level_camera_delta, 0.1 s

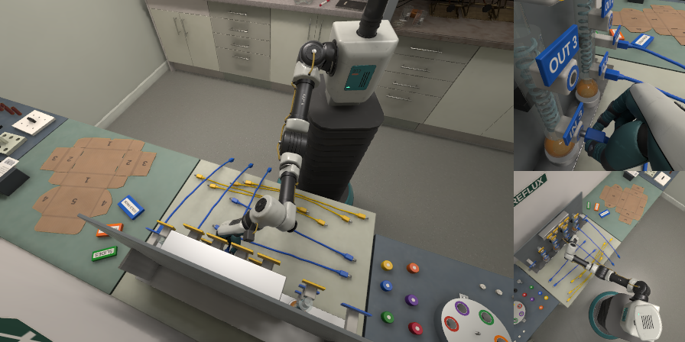R -129 756 208, -20 84 -51, -93 0 37, 3, tips 17 34 124, 16 58 125, 7 45 62, -11 44 56, -22 42 50. Base. Camera 1679, -3 82 57, 100 4 0

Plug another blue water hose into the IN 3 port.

R501498492500500500497t502528488i506471485m500500501r500499500l500500500 B500500500
